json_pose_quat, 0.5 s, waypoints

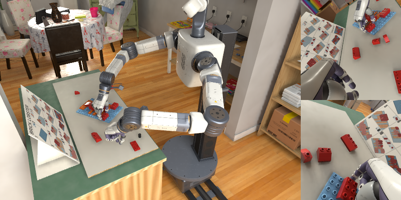R 615 75 32, -1 -1 -100, 62 78 -2, 26, tips 13 18 123, 14 73 124, 6 45 63, -10 43 56, -22 41 51. L 558 395 130, 0 0 -100, -65 76 0, 0, tips 15 -37 124, 16 -56 126, 6 -44 74, -10 -40 66, -22 -39 60. Base. Camera 582 1146 888, -18 -79 -58, -97 23 -1
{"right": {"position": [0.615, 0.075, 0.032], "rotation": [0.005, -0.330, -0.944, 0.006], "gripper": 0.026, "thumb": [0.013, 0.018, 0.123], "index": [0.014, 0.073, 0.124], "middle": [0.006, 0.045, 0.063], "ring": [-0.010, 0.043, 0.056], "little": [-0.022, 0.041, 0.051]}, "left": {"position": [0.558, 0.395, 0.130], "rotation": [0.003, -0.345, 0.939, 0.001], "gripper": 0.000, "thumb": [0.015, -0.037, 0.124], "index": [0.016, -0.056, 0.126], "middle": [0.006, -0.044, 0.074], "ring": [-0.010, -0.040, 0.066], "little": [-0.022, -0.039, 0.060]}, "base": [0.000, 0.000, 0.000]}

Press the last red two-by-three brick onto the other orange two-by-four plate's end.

{"right": {"position": [0.616, 0.074, 0.044], "rotation": [0.008, -0.329, -0.944, 0.006], "gripper": 0.037, "thumb": [0.014, 0.010, 0.124], "index": [0.014, 0.082, 0.125], "middle": [0.006, 0.044, 0.066], "ring": [-0.010, 0.042, 0.058], "little": [-0.022, 0.040, 0.052]}, "left": {"position": [0.558, 0.301, 0.119], "rotation": [-0.002, -0.297, 0.955, 0.000], "gripper": 0.016, "thumb": [0.015, -0.025, 0.124], "index": [0.015, -0.068, 0.126], "middle": [0.006, -0.044, 0.075], "little": [-0.021, -0.040, 0.060]}}
